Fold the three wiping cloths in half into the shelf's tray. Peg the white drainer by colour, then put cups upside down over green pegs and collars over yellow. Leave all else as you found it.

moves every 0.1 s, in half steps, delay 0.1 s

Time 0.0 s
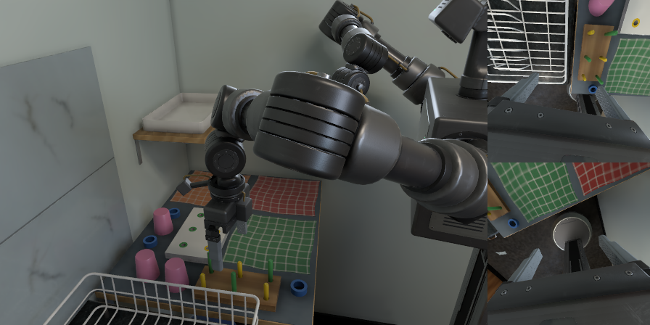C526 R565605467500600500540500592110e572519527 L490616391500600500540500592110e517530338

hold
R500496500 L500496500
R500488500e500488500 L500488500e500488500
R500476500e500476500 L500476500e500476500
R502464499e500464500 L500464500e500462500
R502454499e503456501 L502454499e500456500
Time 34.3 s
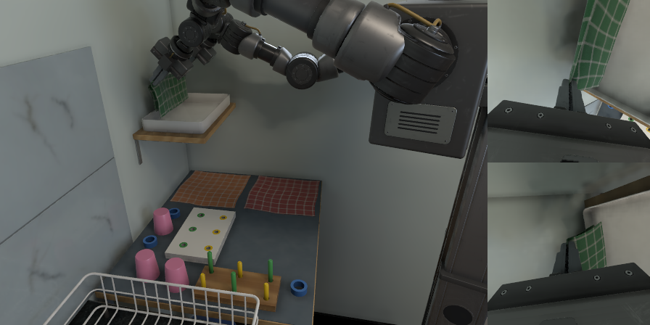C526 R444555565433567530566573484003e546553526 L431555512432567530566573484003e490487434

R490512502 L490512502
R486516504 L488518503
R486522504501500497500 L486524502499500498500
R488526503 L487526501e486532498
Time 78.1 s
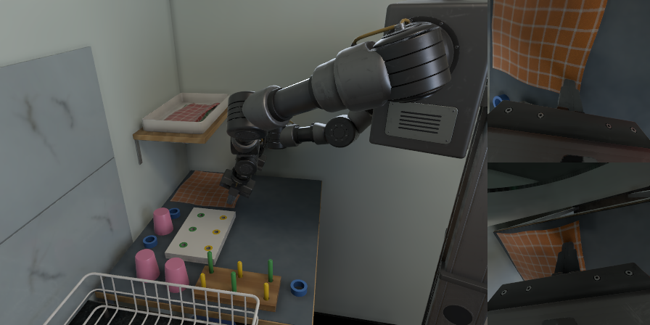C526 R494668562464592513590538479000e578601516 L482668518469590532590538479000e501564449

R502506499 L504504498
R505506498 L506506499
R512506497501500497500 L512506497
R519506494 L519504494
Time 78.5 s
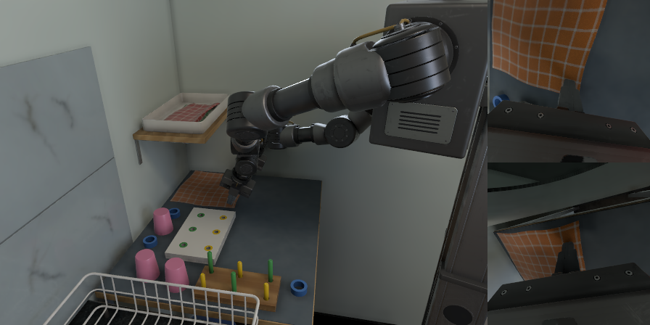C526 R494668562464592514590538479000e578601516 L482668518469590532590538479000e501564449

R526506490 L526504490498500496500
R532506488498500496500 L534504487
R537506485 L537504485498500496500
R540506486 L539504484498500496500
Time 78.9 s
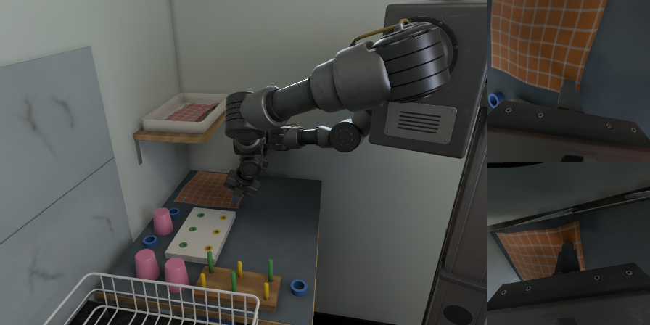C526 R498668560465593514591537479000e582604513 L487668516470590531590537479000e500564448

R541506484498500496500 L542504485
R541506484 L544504485498500495500
R543506483499500494500 L544504485
R544506485 L541506484
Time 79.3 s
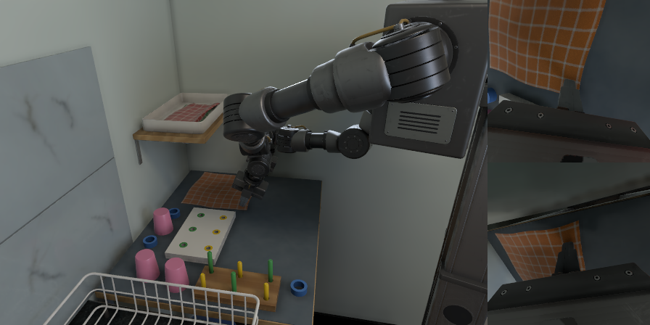C526 R505668558466593513591536479000e588608510 L494668514471591531591536479000e499564447

R544506485498500495500 L541504484498500496500
R544506485 L543504483498500495500
R543506483498500496500 L544504485
R543506483500500496500 L542504485498500496500
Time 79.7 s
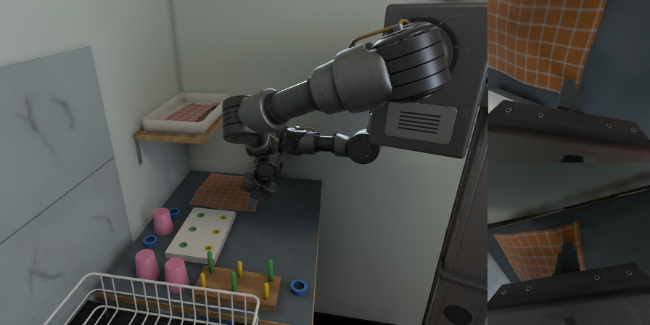C526 R513668555468594513592534479000e594611507 L502668511473592530592534478000e498565445

R544506485 L544504485498500496500
R544506485498500495500 L543504483498500496500
R544506485498500495500 L543504483498500495500
R541506484 L541504484
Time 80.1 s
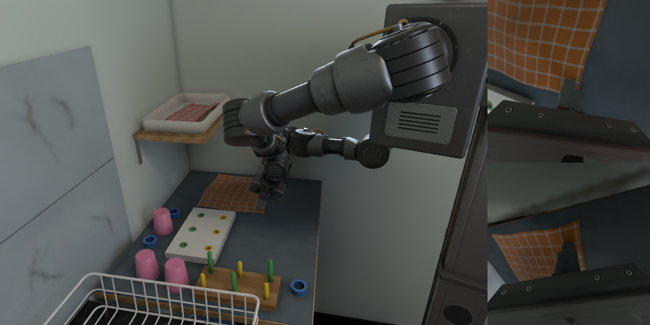C526 R520668552470594513592532479000e602614505 L509668508475592529592532478000e498566445

R543506483498500496500 L542504485
R544506485498500496500 L542504485498500496500
R544506485499500494500 L544504485
R544506485 L543504483498500496500
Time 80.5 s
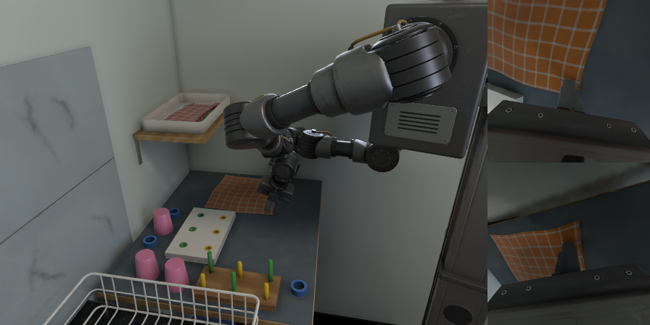C526 R527668550471595512593531478000e608617503 L516668506476593529593531478000e499568444

R543506483 L544504485498500496500
R543506483498500496500 L544504485498500495500
R543506483498500495500 L544504485
R544506485 L543504483497500497500
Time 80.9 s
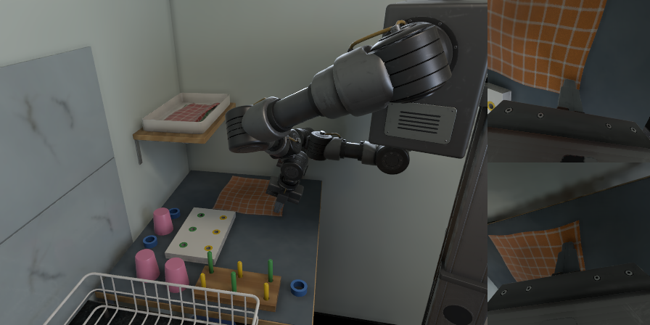C526 R536668546473596513593529478000e616618502 L524668503478594528593528478000e501570444

R544506485498500495500 L544504485498500496500
R544506485 L544504485498500496500
R541506484 L541504484498498496500
R541506484498500496500 L541504484
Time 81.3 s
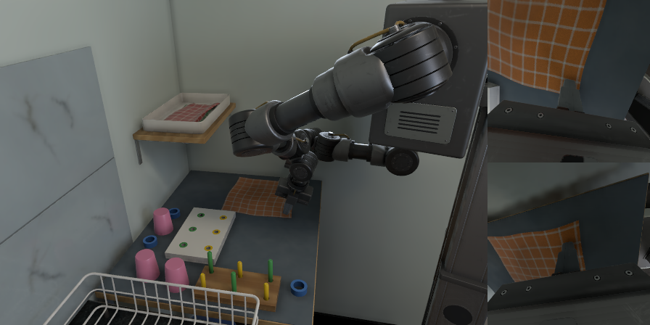C526 R543668544475596512594527478000e623619502 L532668500479594527594527478000e502573444

R539506484 L539504484498500496500
R538504487499500494500 L536504488498500495500
R532506488 L530504489
R524506491 L524504491
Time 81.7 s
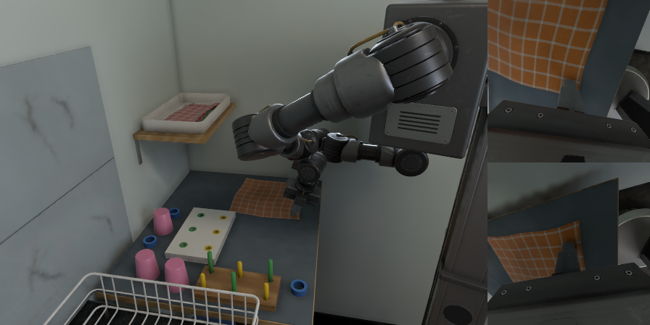C526 R549668541476596512594526478000e630620502 L538668497481594527594525478000e505575444

R516506493 L519504494
R513504494 L514504496
hold
hold
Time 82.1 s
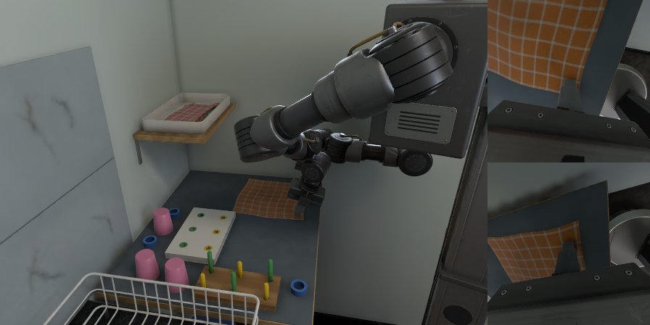C526 R552668540477597512594525478000e633620502 L541668496481595526594525478000e506577444

L505504498
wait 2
R504500498 L504500498
R502496499499500498510 L502494499497500497510
R498486501498500496506 L496486502495500498506
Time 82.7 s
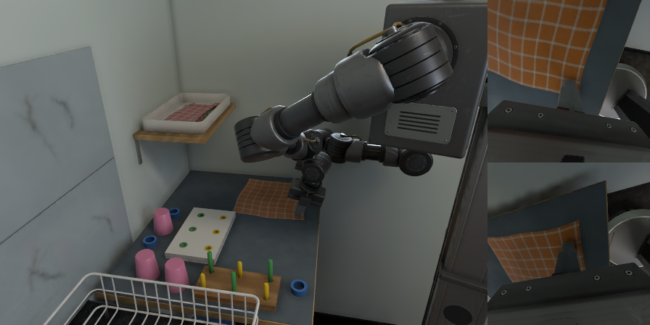C526 R552668540477597512594525478000e633620503 L541668496481595526594525478000e506577445

R491474504497500497508 L488476503495500498511
R480470509498500495500 L477474504492498497500
R471476513496500491523 L467478504489498494522
R457486522496500486500 L454488505486498489500
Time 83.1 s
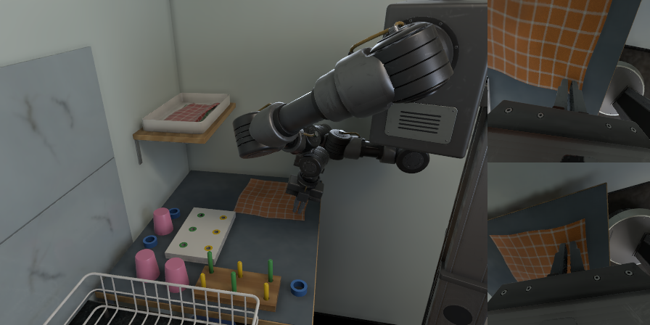C526 R551664541480597510595522477011e632620509 L539664496483596522595522477011e505574446

R446494527495500485515 L442494507483498488515
R440498532495500485500 L435498507483498486500
R442498531495500485510 L435500507483498488510
R450500529495500485500 L443502506485498487500
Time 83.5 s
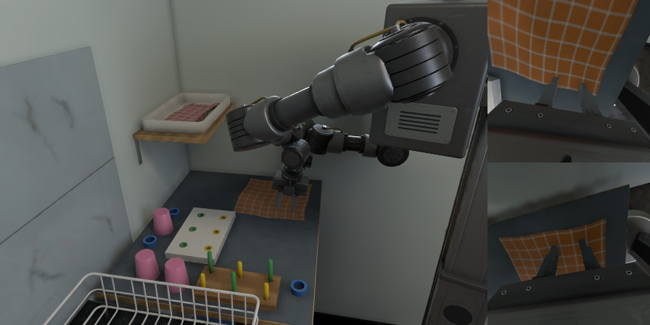C526 R541663546489599508597512477040e618617518 L529662498490599512596512477040e501569445

R458502524498500486503 L453504504486498489503
R468510517498500490500 L464510503490500492500
R477518513499500494500 L475518503493500494500
R485524507498500496500 L483524501497500497500
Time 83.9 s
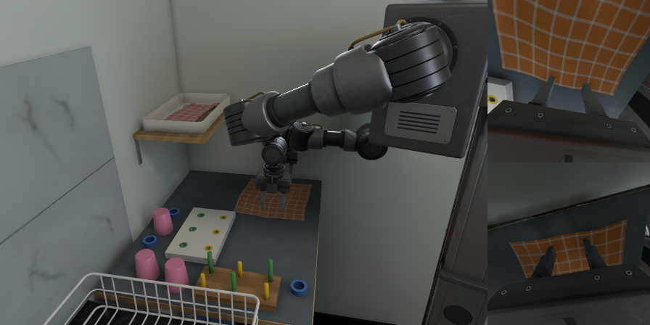C526 R532663551499600505597502477052e604613522 L519663499498600502597502477052e500567447

R491524504 L487524501497500499500
R495520502499500498500 L492520501499500498500
R496514502 L496514502499500498500
L498508501
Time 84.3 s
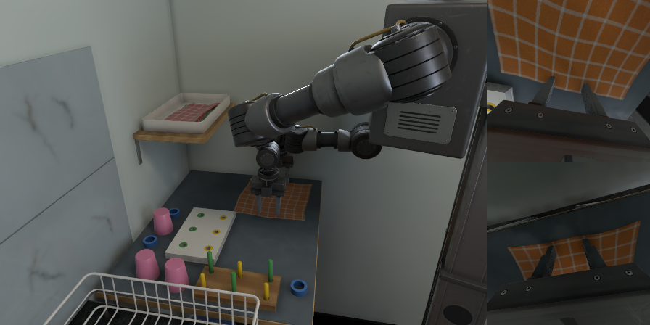C526 R530668552501600504597500477052e599612521 L516667499500600500597500477052e503569448

R500502500
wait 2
R500502500 L500502500
R500504500 L500504500
R500506500 L502506499
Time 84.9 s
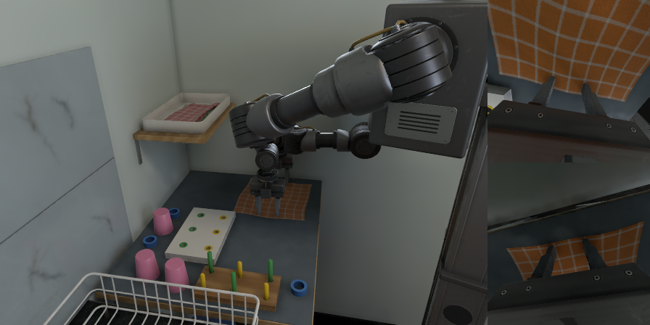C526 R530669552502600504597499477052e599612520 L516669499501600500597499477052e503569448

R500508500
hold
R500506500
R500506500502500499494 L500506500499500498494
hold
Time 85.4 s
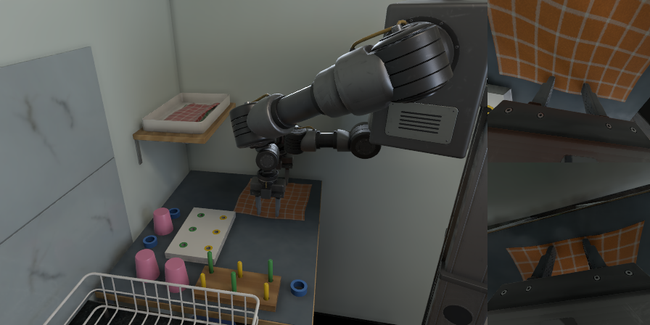C526 R530669552501600504597500477052e598612520 L516669499500600500597500477052e503569448

hold
L502504499
R500506500499500498495 L502506499499500498495
hold
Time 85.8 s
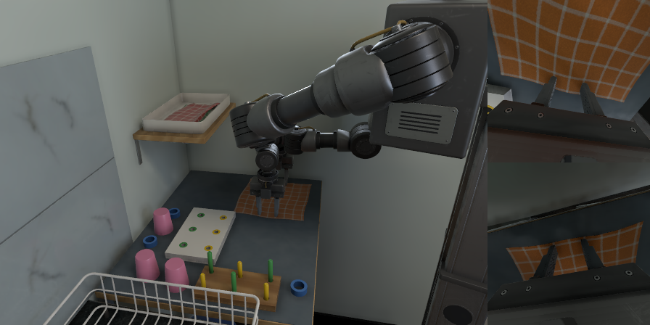C526 R530669552502600505597500477043e599612520 L516669499500600500597500477042e503569448

hold
hold
R500506500500500500495 L502504499500500500495
hold
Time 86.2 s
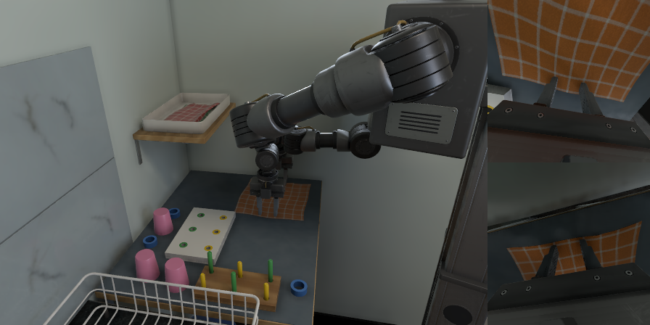C526 R530669552502600505597499477038e598611520 L516669499500600500597500477038e504569448

R503506501 L502506499
L502506499499500498500
R503506501499500498495 L502506499499500498495
hold
hold
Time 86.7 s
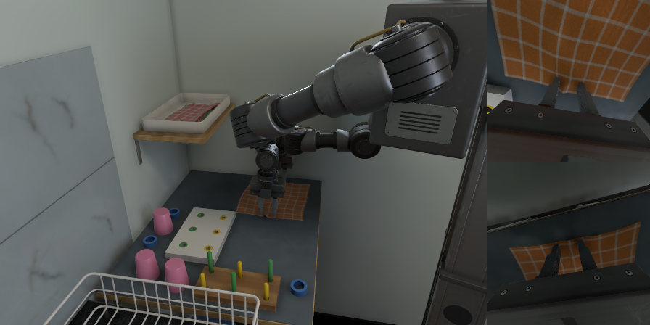C526 R530669552502600505597500477034e598612520 L516669499500600500597500477034e504569448

R502506499500500500500
R502508499500500500495 L502506499499500498495
hold
R501506502 L502504499
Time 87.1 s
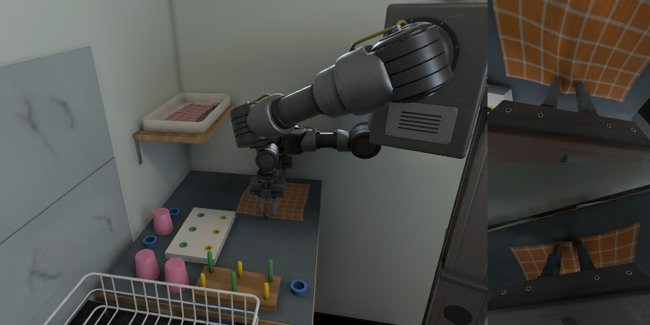C526 R530669552501600505597500477029e598612520 L516669499500600500597500477029e504569448

hold
R501506502499500498495 L502506499500500500495
hold
hold
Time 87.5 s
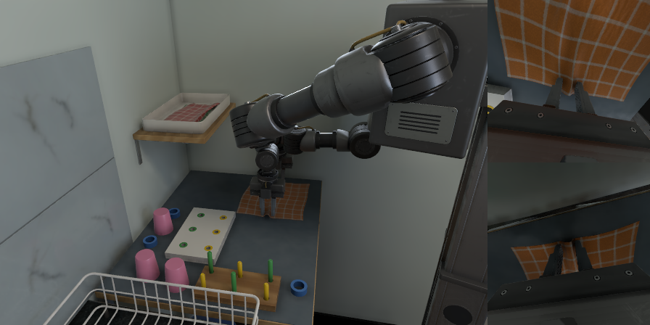C526 R530669552502600504597499477024e598611520 L516669499500600500597500477025e504569448

hold
R503506501502500499495 L502506499499500498495
hold
R503508501
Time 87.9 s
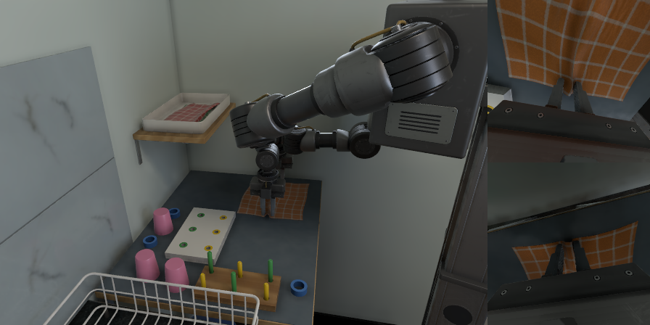C526 R529669552502600504597499477020e598611520 L516669499500600500597500477020e504569448

hold
R503508501499500498495 L502506499499500498494
R503506501
hold
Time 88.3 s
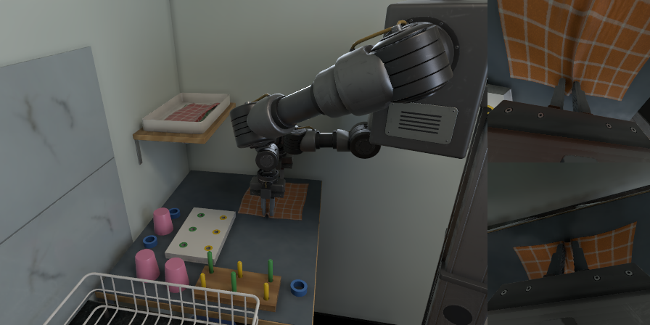C526 R530669552502600505597499477016e598611520 L516669499501600500597499477015e504569448

R503506501500500500500 L502506499500500500500
R503508501500500500495 L502506499500500500496
hold
R502506499
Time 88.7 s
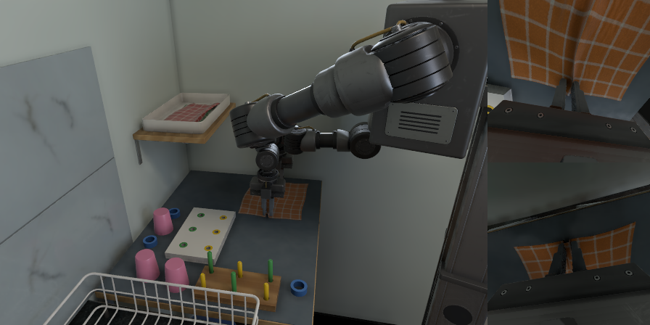C526 R530669552501600504597500477012e598612520 L516669499500600500597500477012e504569448

hold
R502506499499500498494 L502506499499500498494
R503508501499500498494 L502506499499500498494
R503506501500500500495 L502506499
R503506501500500500495
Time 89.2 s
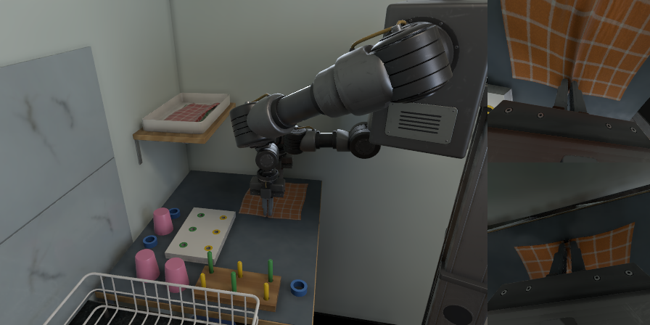C526 R530669552502600504597499477010e598611520 L516669499500600500597500477006e504569448

R503506501500500500495
hold
L502506499500500500500
hold
R500508500 L502506499500500500490
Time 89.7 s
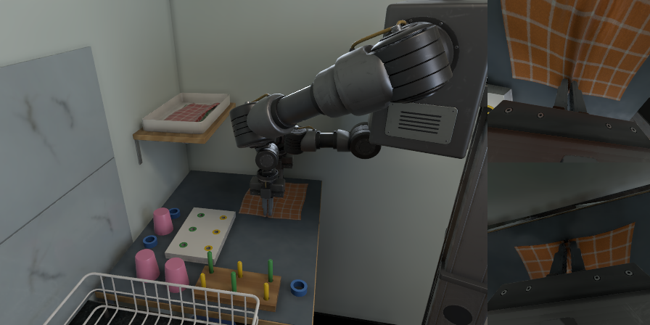C526 R530669552501600504597500477009e598612520 L516669499501600500597499477006e504569448

L502506499499500498500
hold
R500506500
hold
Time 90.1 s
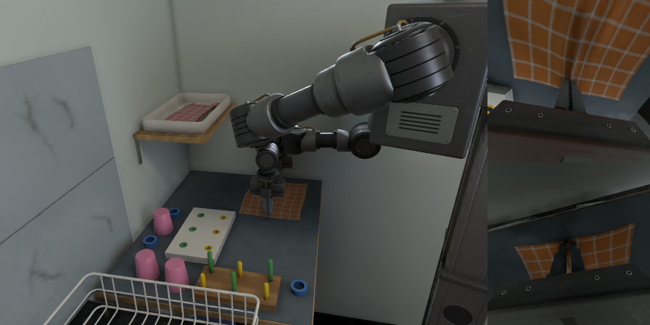C526 R530669552501600504597500477009e598612520 L516668499500600500597500477003e503569448

L501506497
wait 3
R500502500 L503502497498500501500
R500496500501500502500 L503498497499500503500
R499484498502500504500 L500486496500500504500
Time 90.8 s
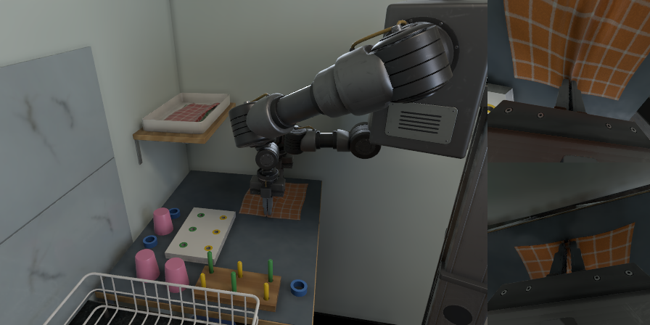C526 R530669552501600504597500477009e598612520 L516668499500600500597500477003e503569448

R498470496501500508500 L499474494501500506500
R498456495500500511500 L499460494502500510500
R498446495502500514500 L496448495504500514500
R496436495503500516500 L496438495505500515500
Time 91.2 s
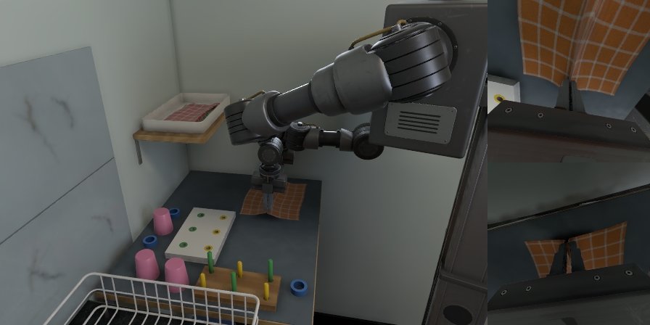C526 R529662551495600505597506477009e601613521 L516662499494600501597506477003e501567447

R493430494504500518500 L495430494506500517500e476450506
R492426493502500519500 L493426494504500518500e480430520
R492424493502500519500 L492424493505500520500e485414529
R490424492502500519500 L491424491505500520500e493408532
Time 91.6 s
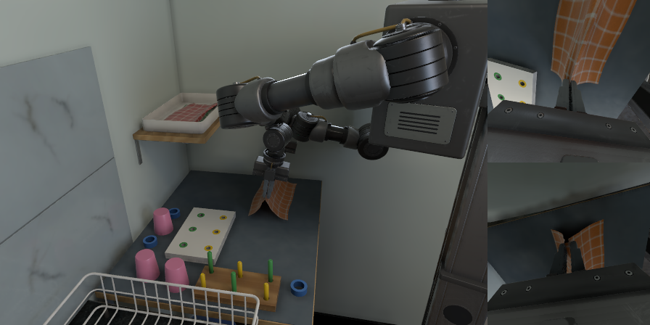C526 R528648550483598508596518477009e606614523 L514648498483598505596518477003e496557448

R485424487502498519500 L488424488505500520500e497402532
R477422484503498521500 L480424485503500521500e504396533
R473422479504500524500 L473424479504500523500e513392534
R463418477505500526500 L464418475505500526500e519386531
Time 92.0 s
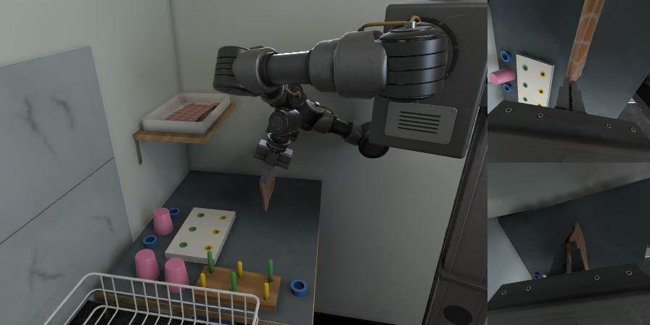C526 R525635548471595509593530478009e607614525 L512635495471595508593530478003e495538454

R456414472506500528500 L457414469504498529500e522392525
R450412468505498531500 L452412467505498531500e530398523
R449410464505498531500 L448412467505498531500e526408514
R449410466505500531500 L448412469505500531500e535410515
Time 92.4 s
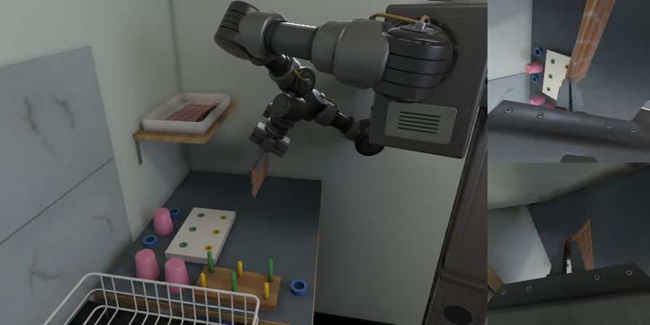C526 R517618543454588513585548480009e604612527 L504618490453588512585548480003e499516459

R452408471507500530500 L451408470503500531500e545410517
R456408476505500526500 L455406474503498527500e537414505
R460406479504498523500 L458404480504498523500e535414495
R461402482505498520500 L459402483504500518500e537406485
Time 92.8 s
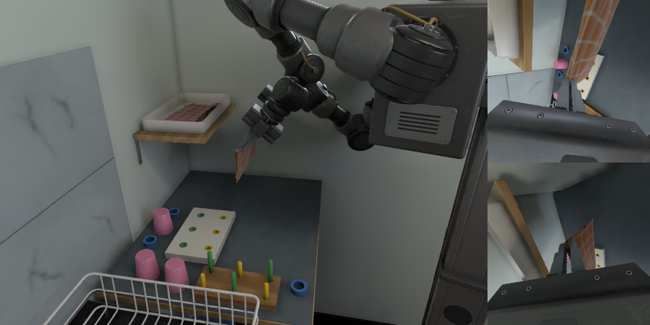C526 R507598536436575516573566482009e597609531 L494598483436575515573566483003e506499461

R460400485504500518500 L460402485504500518500e536410482
R462400489504500518500 L462402489504500518500
R462402493504500518500 L463402495505500520500
R461408502506500517500 L461406502504500518500e528430470
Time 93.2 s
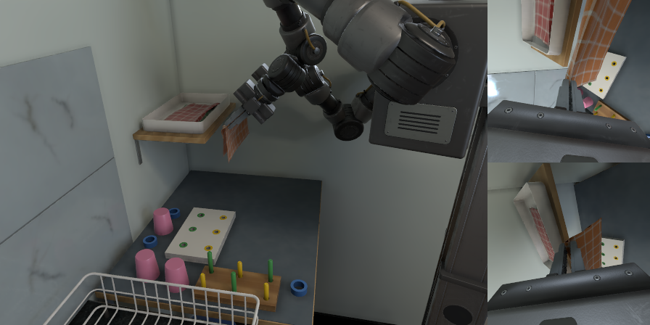C526 R499578534427566518564575484009e587601536 L486578481427566517564575485003e511481456

R461412511505500515500 L459410512504500514500e535428466
R461416520503502512500 L459416521505500511500e520436458
R460420527503502507500 L458420528504502509500e501452453
R453428537505504506500 L452428535503504507500e491466456
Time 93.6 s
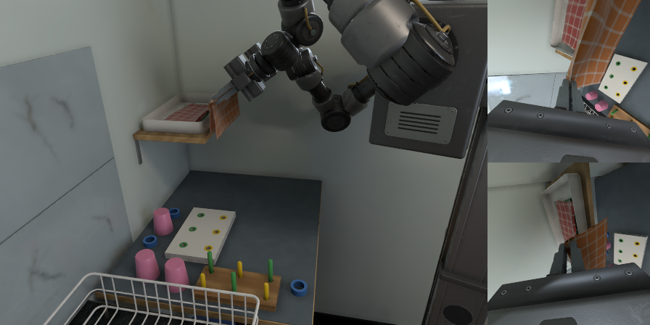C526 R491561536422559520557581486009e576593537 L478561484421559519557581487003e516468449

R447436542503504507500 L447436542503504507500e484480461
R443450548503504507500 L443450548505504506500e470500468
R442462551504504505500 L442462551505504506500
R438476552504506505500 L438476552504506505500
